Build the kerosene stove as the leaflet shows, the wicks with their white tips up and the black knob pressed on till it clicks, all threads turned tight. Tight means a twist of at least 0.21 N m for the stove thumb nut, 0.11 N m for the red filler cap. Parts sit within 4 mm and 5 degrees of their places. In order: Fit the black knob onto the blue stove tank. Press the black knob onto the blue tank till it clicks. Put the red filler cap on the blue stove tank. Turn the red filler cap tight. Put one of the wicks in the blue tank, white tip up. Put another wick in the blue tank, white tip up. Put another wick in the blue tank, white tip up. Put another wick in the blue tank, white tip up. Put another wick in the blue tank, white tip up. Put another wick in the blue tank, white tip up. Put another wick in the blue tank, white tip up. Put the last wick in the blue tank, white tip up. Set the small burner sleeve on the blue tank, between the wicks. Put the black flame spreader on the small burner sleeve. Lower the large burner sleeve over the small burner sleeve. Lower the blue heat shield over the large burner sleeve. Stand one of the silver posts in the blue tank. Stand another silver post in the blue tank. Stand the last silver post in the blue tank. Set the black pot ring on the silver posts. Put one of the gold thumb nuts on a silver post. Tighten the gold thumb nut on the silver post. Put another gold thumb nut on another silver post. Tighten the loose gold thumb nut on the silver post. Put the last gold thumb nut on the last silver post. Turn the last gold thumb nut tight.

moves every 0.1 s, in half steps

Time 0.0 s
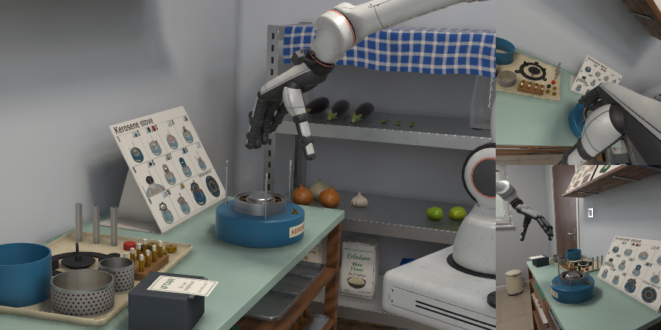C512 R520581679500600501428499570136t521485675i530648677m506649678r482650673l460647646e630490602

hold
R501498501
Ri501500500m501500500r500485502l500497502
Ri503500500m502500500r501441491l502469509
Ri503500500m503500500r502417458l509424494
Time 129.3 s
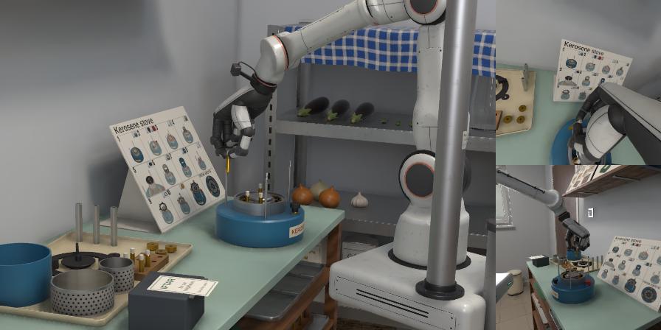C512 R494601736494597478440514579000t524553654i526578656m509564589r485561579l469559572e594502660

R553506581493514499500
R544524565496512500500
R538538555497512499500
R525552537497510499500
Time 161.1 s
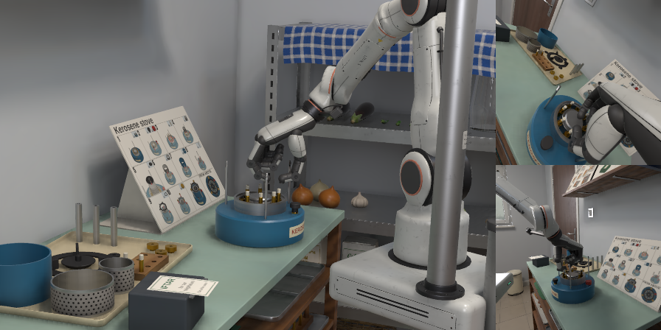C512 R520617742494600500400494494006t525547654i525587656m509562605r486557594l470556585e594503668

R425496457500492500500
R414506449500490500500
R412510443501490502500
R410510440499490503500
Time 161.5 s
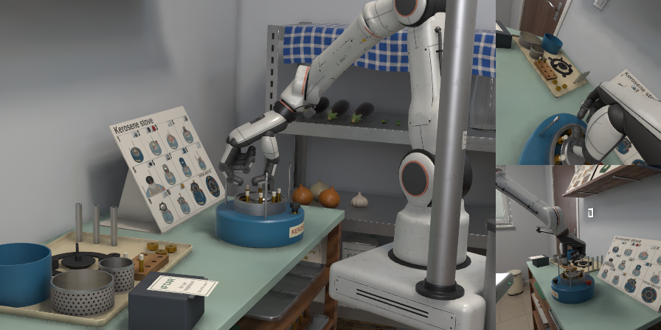C512 R501618731495600500401495487006t525547654i525587656m509562605r486557594l470556585e590503669

R412508436499490503500
R414510431499488503500
R418510429500488504500
R421510430500488504500
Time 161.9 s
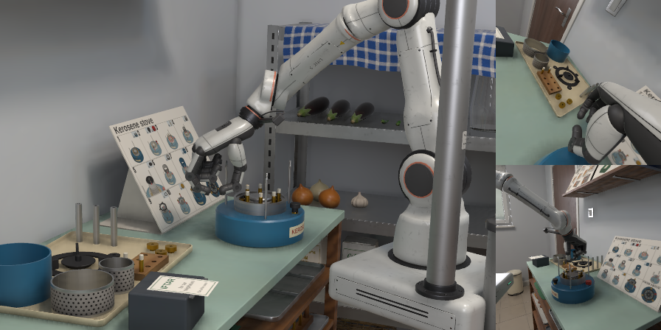C512 R482621717496600499402495479006t525547654i525587656m509562605r486557594l470556585e583504671

R423508426500488504500
R426508423499488503500
R427508420499488503500
R430510417499488503500
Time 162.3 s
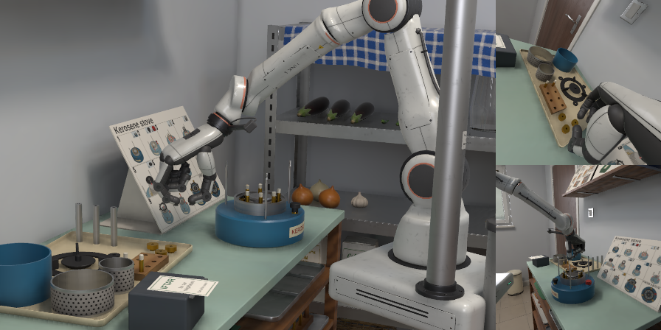C512 R465623700496600499405496469006t525547654i525587656m509562605r486557594l470556585e574507671

R433510415500488504500
R436510411500488504500
R441508413499490503500
R444510410497490504500
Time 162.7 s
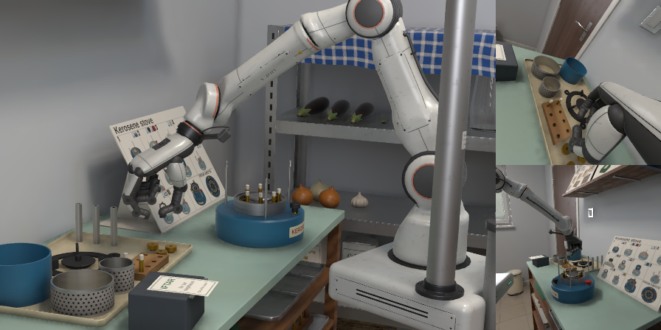C512 R450626681496600499408496461006t525547654i525587656m509562605r486557594l470556585e565509669

R447516410497490504500
R457526423499492503500
R467532438500494504500
R480532461
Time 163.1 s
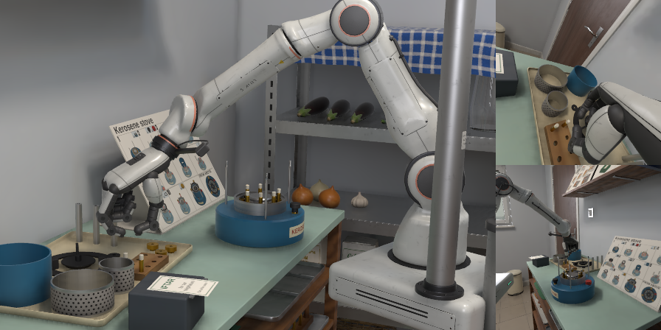C512 R440631663496600498411495455006t525547654i525587656m509562605r486557594l470556585e556513665

R491528482499498503500
R500516496
R502502499
hold
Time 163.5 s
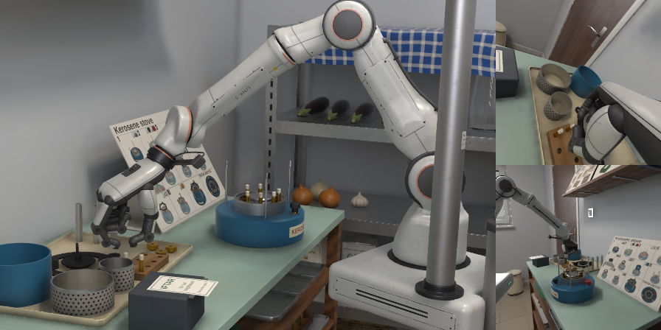C512 R439635661495600498411495454006t525547654i525587656m509562605r486557594l470556585e554515665

hold
R503514501498498501500
R503528501
R503530501
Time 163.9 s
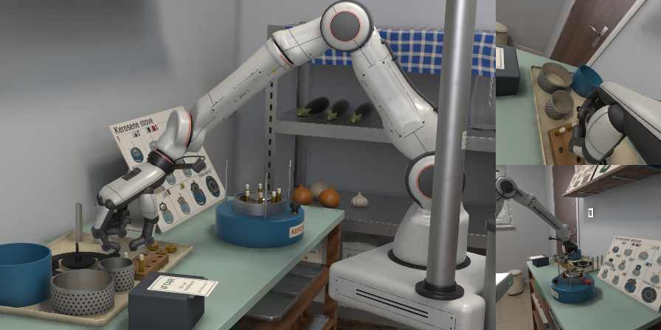C512 R439639661495600497412494454006t525547654i525587656m509562605r486557594l470556585e552516666

R502524499
R502514499
hold
hold
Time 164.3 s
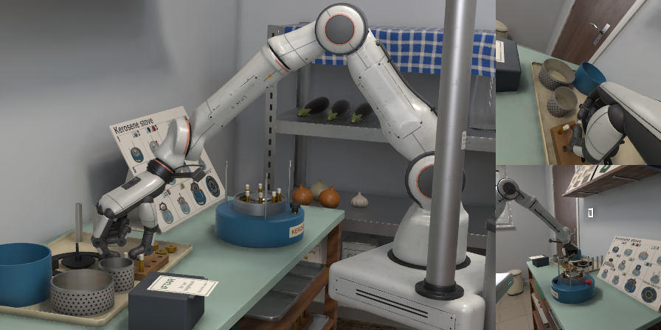C512 R439642661495600497412494454006t525547654i525587656m509562605r486557594l470556585e550517666

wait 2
Rt499504500i500495500
R504500500
hold
Rt501503501i501495500
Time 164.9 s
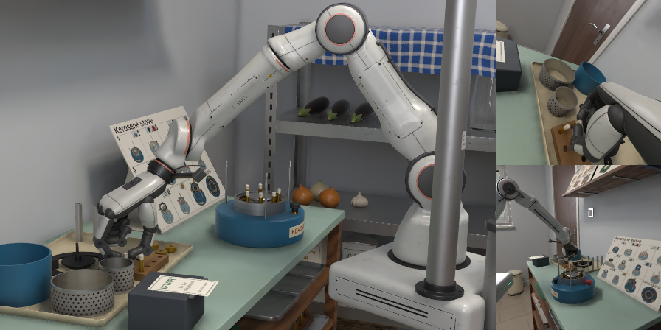C512 R439643661495600497412494454000t524551654i525583657m509562605r486557594l470556585e550517666

Ri501495500
R502498499t500503500i500495500
Rt500500499i500499499
Rt500503498i500497498m500500498r500500498l500500498
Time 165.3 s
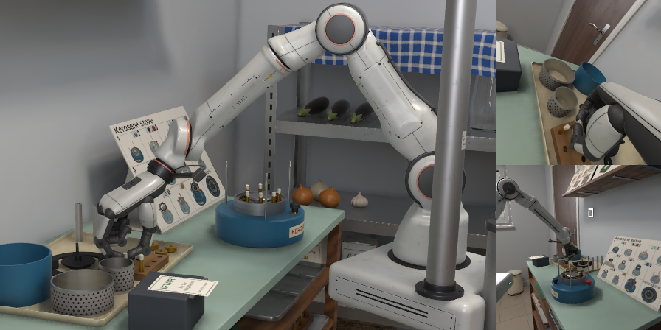C512 R439643661495600497412494454000t524552655i526579657m509562605r486557594l470556585e550517666

Rt501505497i501494496m500500495r500500496l500500496
Rt501506497r500500496l501500496
Rt501507497i501494497m500500495r500500496l501501496
Rm500500496r500500496l501501496
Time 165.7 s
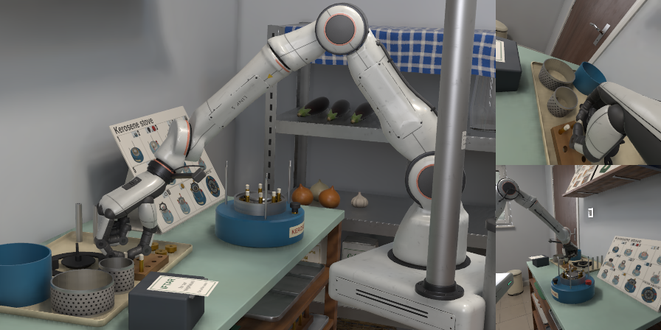C512 R439643661495600497412494454000t524553654i526578656m509562600r486557589l470556580e550517666

R503494501m500500496r500500496
R503480501m500500496r500501496l500501497
R505462502m500500496r499501496l500501497
R517454516500498500500m500500496r499501496l500501497
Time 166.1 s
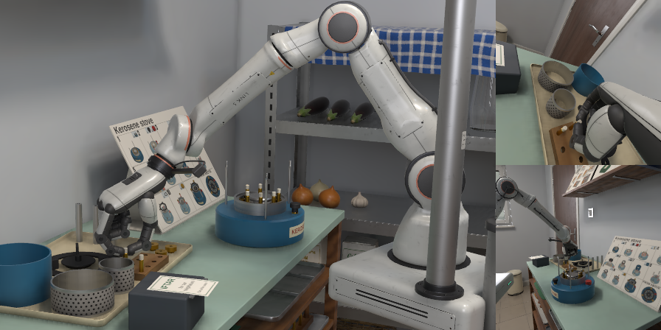C512 R439639661495600497412494454000t524553654i526578656m509562594r486558584l470557576e552516666

R532456533499494498500m500500496r499501496l500501497
R549462554499490494500
R562466572498486492500m500501497r500502498l500501498
R570470579498484492500
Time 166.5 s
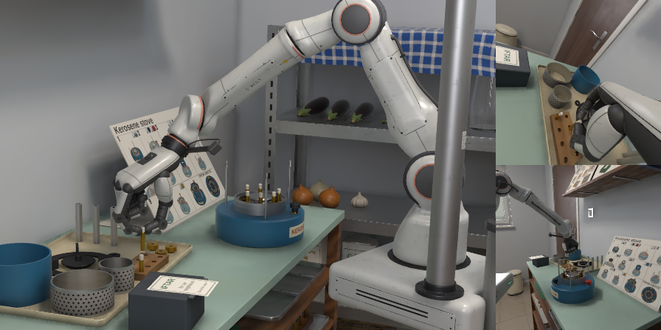C512 R449630672497600497415496448000t524553654i526578656m509563590r486559580l469559573e560512669

R571472581499484489500
R571472581498484487500m500501500r499502499
R572474582500484487500
R572472582500482487500
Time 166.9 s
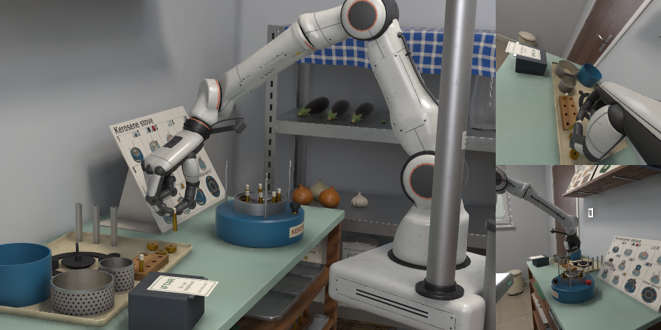C512 R465624690504600496422501438000t524553654i526578656m509564589r485561579l469559572e565510674

R571472581500482487500
R571474581502482486500
R570474579502482486500
R570472579502482486500
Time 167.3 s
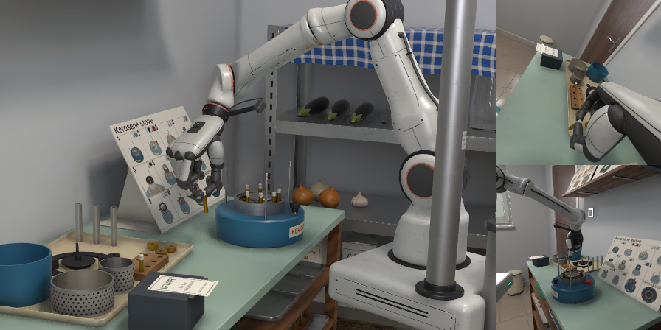C512 R480618707512599498431507428000t524553654i526578656m509564589r485561579l469559572e568511679

R573472580502482486500
R573474580503482487500
R571474581503482487500
R571474581503482487500
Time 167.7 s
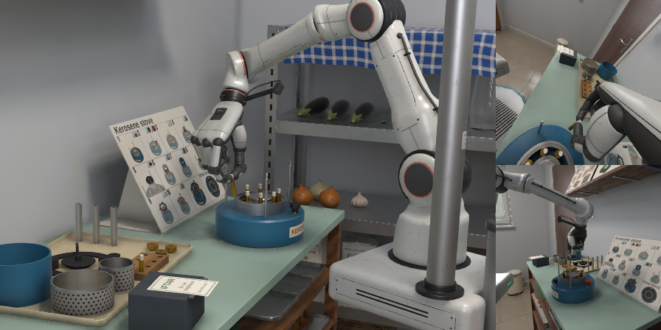C512 R496612725518598502442512419000t524553654i526578656m509564589r485561579l469559572e570512685

R570476579503484487500
R572486578503486487500
R571498576503488487500
R559518565504488489500
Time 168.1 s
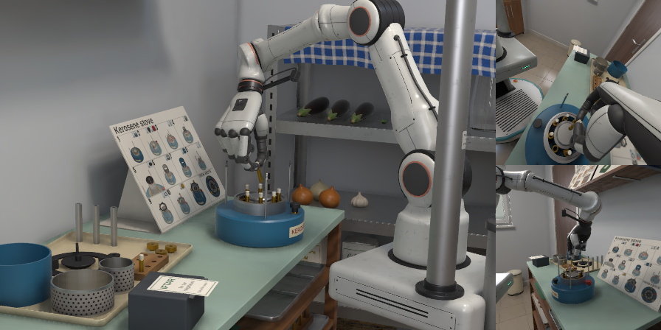C512 R512609743524597506452517414000t524553654i526578656m509564589r485561579l469559572e571515692

R544536547503490492500
R524542526504494494500
R510534511
R503518501501498497500
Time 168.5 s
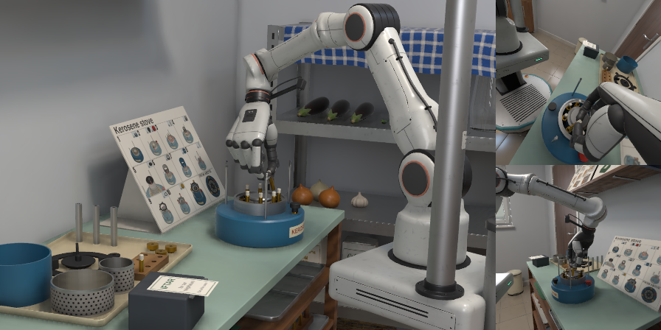C512 R518617750528596508457520412000t524553654i526578656m509564589r485561579l469559572e569518697

hold
hold
hold
R502502499
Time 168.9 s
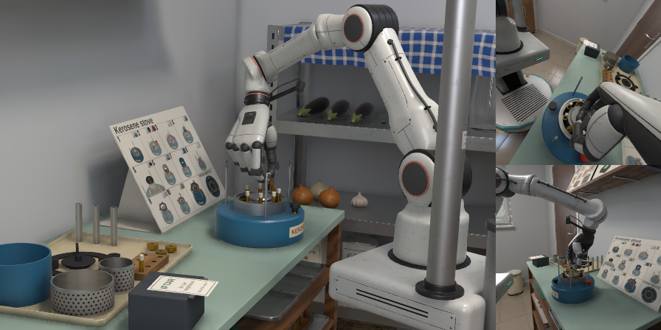C512 R518618750528596509457520412000t524553654i526578656m509564589r485561579l469559572e569518697

R502506499502500499500
R502508499
R502508499
R502508499
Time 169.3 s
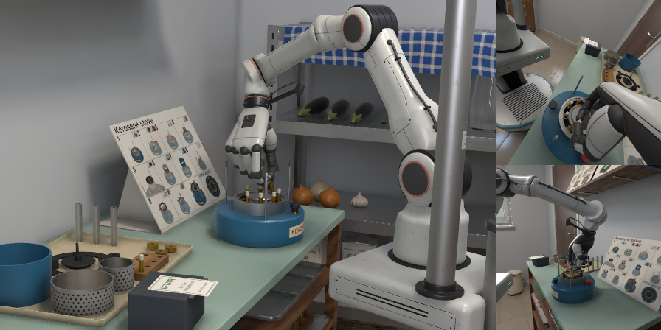C512 R518620750529595509457521412000t524553654i526578656m509564589r485561579l469559572e568518698

R502506499
R502506499499500503500
R502504499499500507500
R504502500495500513500
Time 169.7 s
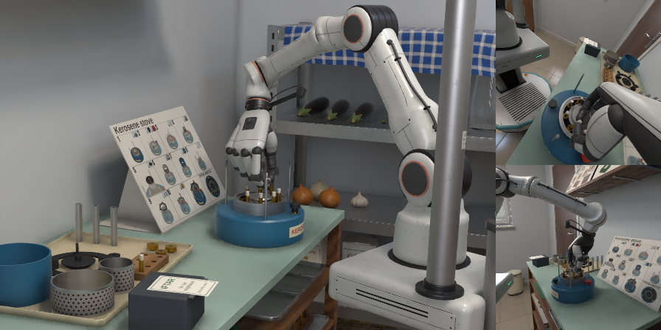C512 R518621750525596508457519412000t524553654i526578656m509564589r485561579l469559572e569518698

R508498503492500520500
R512498505489500523500
R513500505488502526500
R514502506488502526500
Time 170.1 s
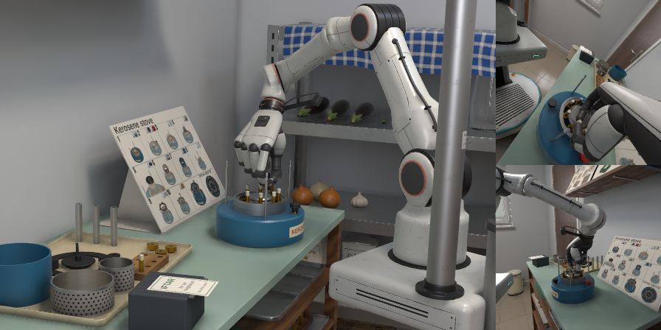C512 R519622751508600500454504411000t524553654i526578656m509564589r485561579l469559572e573518700

R514504506490500525500
R511508504492500520500
R505510502
R502512499498500501500
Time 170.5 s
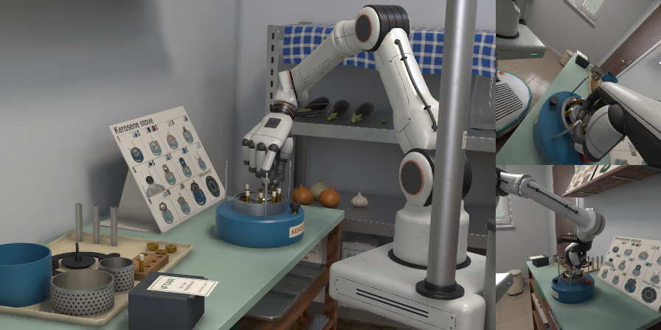C512 R520624751496600495454494411000t524553654i526578656m509564589r485561579l469559572e576518702

R501512497
R502508499
R502504499
hold
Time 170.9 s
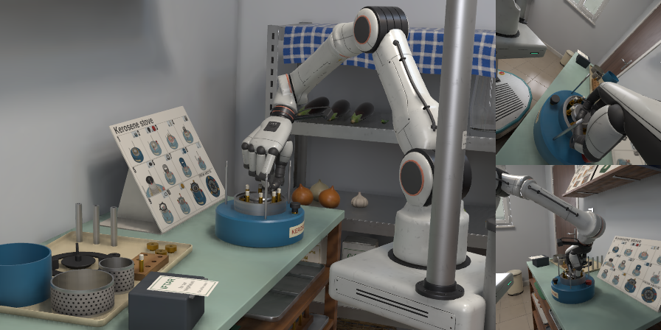C512 R520626751497600495454494411000t524553654i526578656m509564589r485561579l469559572e576519703

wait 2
Rt501503499i501497499
Rt500501500i500499500
R502500499t500499500i500501500
Rt500498500i500502500
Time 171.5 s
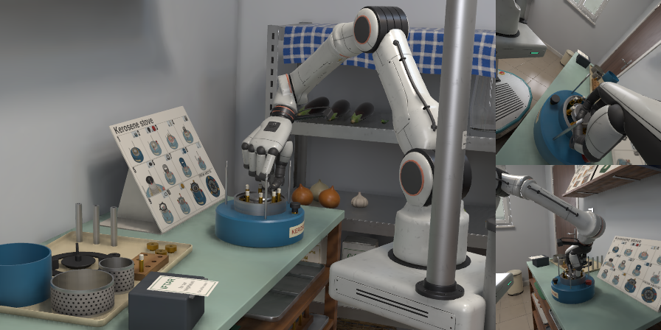C512 R520626751497600495454494411000t524552654i526579657m509564589r485561579l469559572e576519703

Rt500498499i500502499
Rt500497499i499503499
Rt500496500i499505500m500498506r500498505l501498505
Ri499505501m500499508l500498504
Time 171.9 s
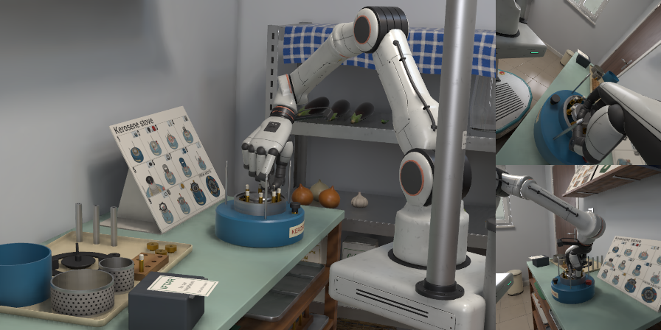C512 R520626751497600495454494411003t524549654i526583656m509563590r485560580l469559573e576519703

Rm500499508r500497509l501497508
Rm499500509r500499506l501499504
Rm499499507r500500505
Rm500499505r500500503l501500502
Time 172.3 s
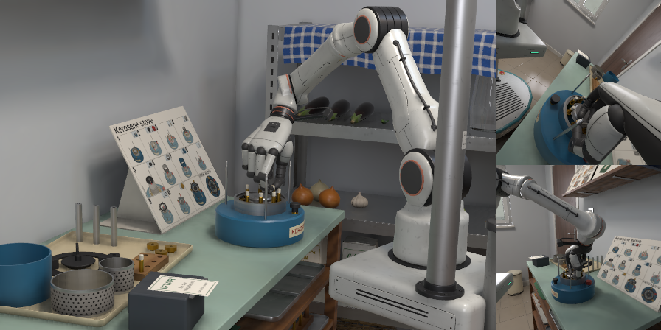C512 R520626751497600495454494411006t524547654i525587657m509562602r485558589l469556580e576519703

Rm500500503r500500503
Rr500500503l500500502
Rr500500502l500500503
Rr500499502
hold
Rl501500501
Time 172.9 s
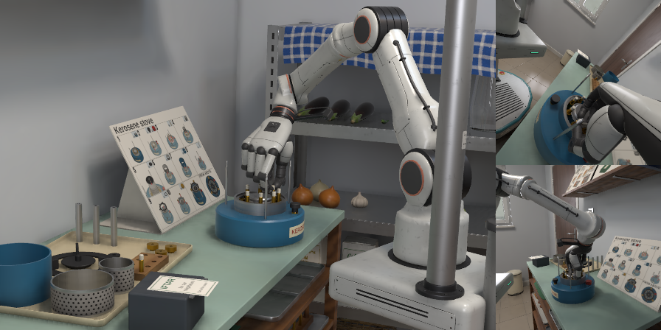C512 R520626751497600495454494411006t524547654i525587657m509561605r486557594l469556584e576519703

hold
R501488497
R501472497
R496454493
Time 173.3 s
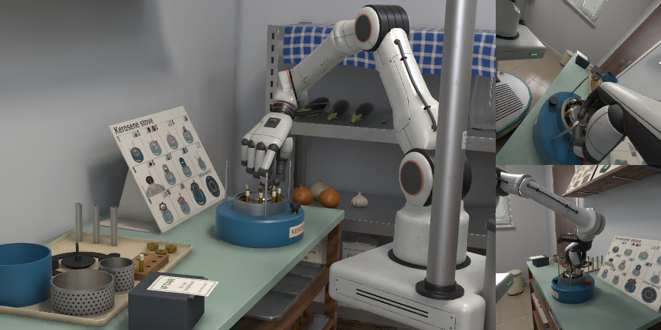C512 R520622751497600495454494411006t524547654i525587657m509561605r486557594l470556585e576518702

R492442484
R480446468500504500500
R464462451499512498500
R457482441499520498500
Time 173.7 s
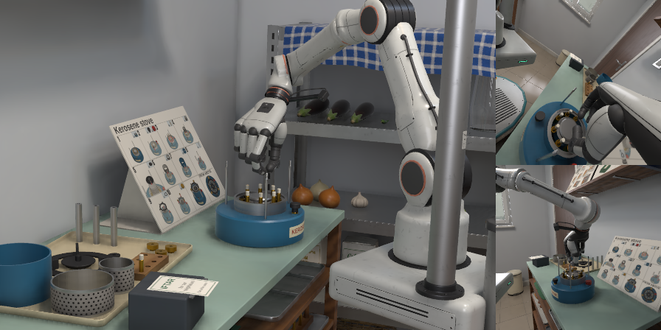C512 R514612743497600495449495414006t524547654i525587657m509561605r486557594l470556585e577514695

R459494440498530501500
R463500443499536503500
R466504450501536502500
R466508450499536503500
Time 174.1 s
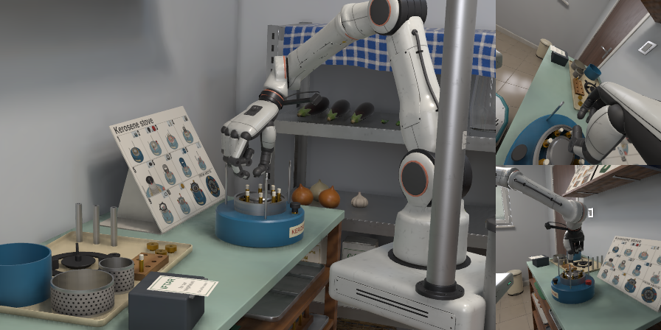C512 R505613731497600496428495431006t524547654i525587657m509561605r486557594l470556585e581508684

R468510453499536503500
R471510454501538502500
R471508456502538504500
R471508456502538504500
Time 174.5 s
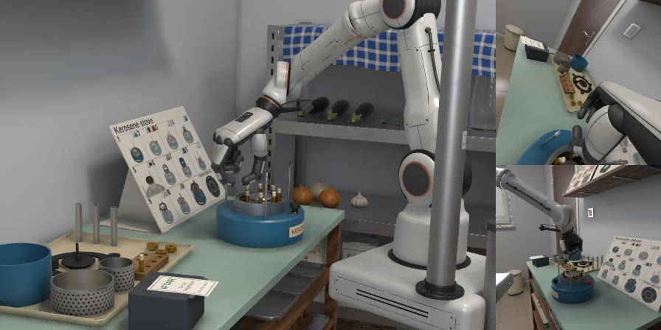C512 R498616721496600497411495454006t524547654i525587657m509561605r486557594l470556585e585505674

R472508458502536504500
R472510458501536502500
R472510458501536502500
R473508460502536504500
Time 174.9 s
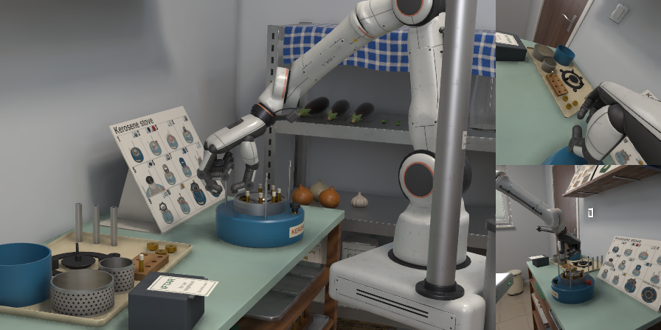C512 R491618712495600499402495479006t524547654i525587657m509561605r486557594l470556585e590503665

R473508460502536504500
R473508460501536502500
R473508460501538502500
R478508464501534502500
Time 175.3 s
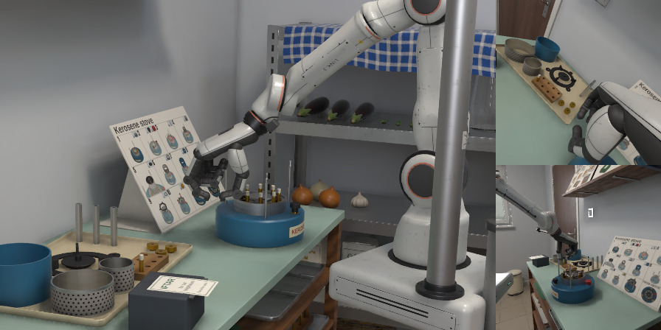C512 R484620703495600500400495507006t524547654i525587657m509561605r486557594l470556585e594502659

R481506471501526502500
R484506477503524501500
R488504479502522499500
R488502481500516500500
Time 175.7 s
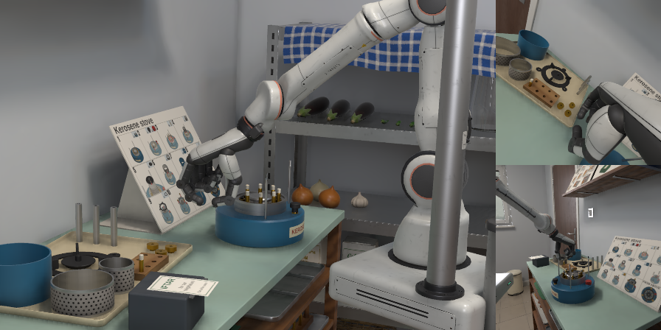C512 R481621698495600502403495525006t524547654i525587657m509561605r486557594l470556585e596502658

R490500485501512502500
R494502487500512500500
R492502488500512500500
R492502488500512500500
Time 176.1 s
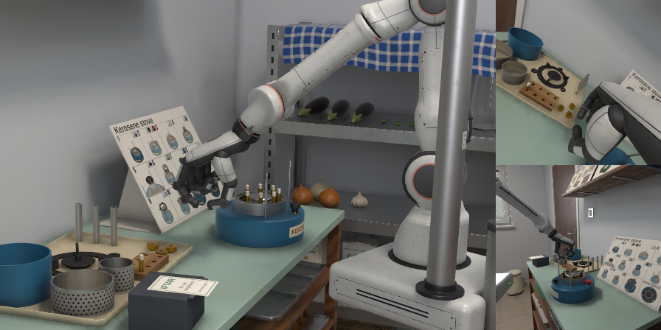C512 R478622695495600502406494533006t524547654i525587657m509561605r486557594l470556585e595502657

R492502488500512500500
R492502488500512500500
R492502488500514500500
R492502488503514501500
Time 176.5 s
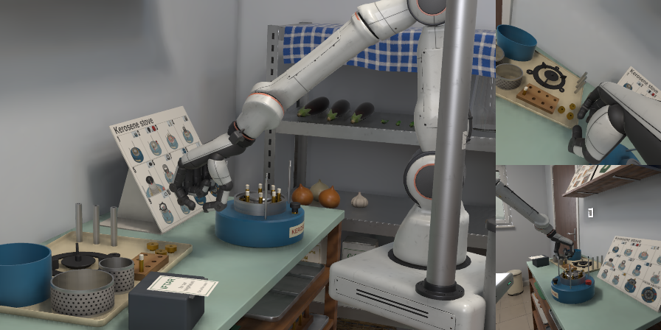C512 R476623692495600502410495542006t524547654i525587657m509561605r486557594l470556585e594502657

R491502487503514501500
R491502487500514500500
R487502482500518500500
R479506470500526500500
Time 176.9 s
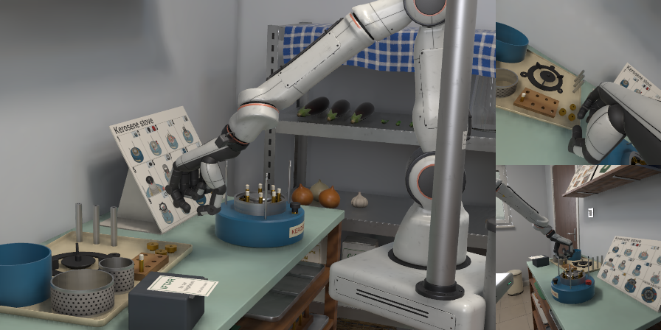C512 R473624688496600503416495554006t524547654i525587657m509561605r486557594l470556585e591502657

R472508462501534502500
R469508460501536502500
R469508460500536500500
R470510457500536500500
